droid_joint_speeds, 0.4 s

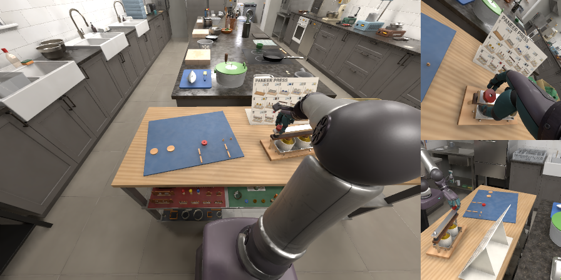R joints 25 13 -3 100 21 35 -34, 525 -190 1039, -2 0 -100, 99 -15 -2, 43, tips 15 18 124, 23 75 125, 6 75 126, -10 40 66, -21 39 59. Torso joints 627. Base. Head 0 48. Camera 20 153 1511, 67 0 -74, 0 -100 0

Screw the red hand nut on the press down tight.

[0.47, 0.51, 0.37, -0.69, 0.24, 1.25, -1.78, 0.58, 0.001, 0.004, 0.000, 0.000, -0.005, 0.000, 0.000, -0.006, 0.000, 0.000, 0.000, 0.000, 0.000, 0.000, 0.000, 0.000, 0.000, 0.000, 0.000, 0.00, 0.00]
